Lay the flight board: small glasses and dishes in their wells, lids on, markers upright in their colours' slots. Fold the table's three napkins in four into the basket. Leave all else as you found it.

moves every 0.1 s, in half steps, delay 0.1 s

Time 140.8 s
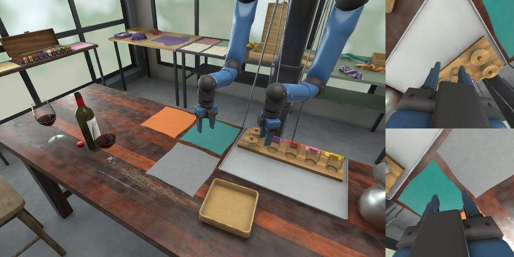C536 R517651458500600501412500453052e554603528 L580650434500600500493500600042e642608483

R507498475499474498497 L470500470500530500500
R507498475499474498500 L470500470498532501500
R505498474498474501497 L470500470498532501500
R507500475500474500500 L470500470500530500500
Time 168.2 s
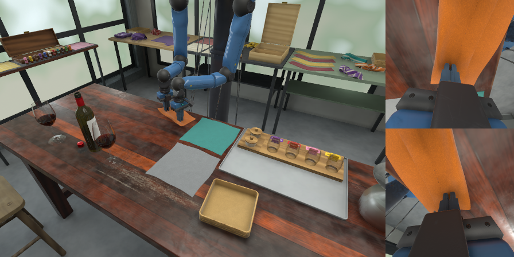C536 R459679550499600500416500446005e481624627 L482679521500600500575500566004e553623558

L500502500
R500502500
R499502498
R498502497500498500500 L500502500500498500500
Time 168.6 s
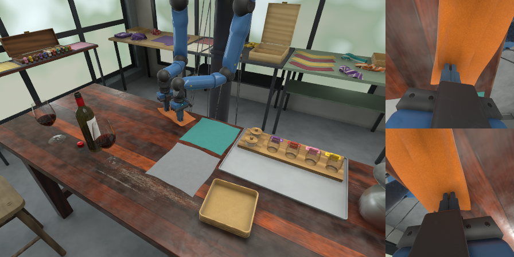C536 R459679550499600500416500446005e481624627 L482679521500600500575500566004e553623558

R495502494500496500497 L500504497500494500500
R490502490500494500500 L499504496500492500500
R488502487500492500500 L497502492500492500500
R485502483500490500508 L497504492500490500500
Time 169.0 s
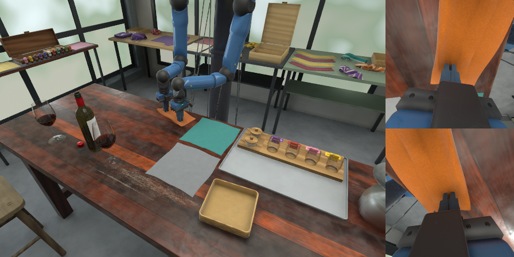C536 R458679548499600500418500443005e480624625 L482679520500600500572500569004e552623558

R484504482500488500500 L496504491500488500500
R483502480500488500500 L496504491500488500500
R485502479500488500500 L496504491500486500500
R485502479500486500500 L496504491500486500500
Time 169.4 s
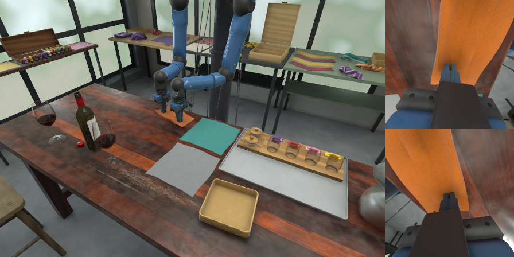C536 R454679544500600500423500436003e479624621 L481679519500600500566500575004e551622557

R486504481500488500500 L496504491500488500500
R487502482500490500500 L497504492500490500500
R487502485500490500500 L495504494500490500500
R489502488500492500500 L496504495500492500500
